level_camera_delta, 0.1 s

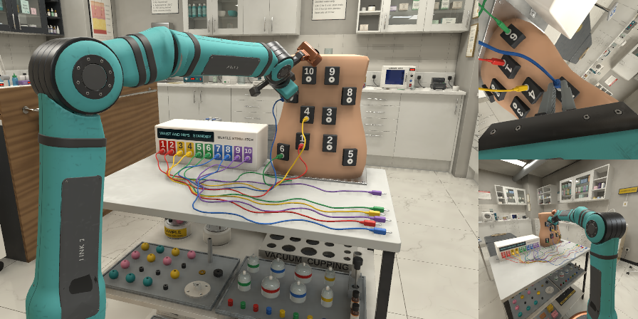R 152 128 1213, 25 51 82, -61 -57 55, 12. Camera 411, 0 27 96, 100 0 0

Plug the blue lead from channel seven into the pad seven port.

R508500509500500500488
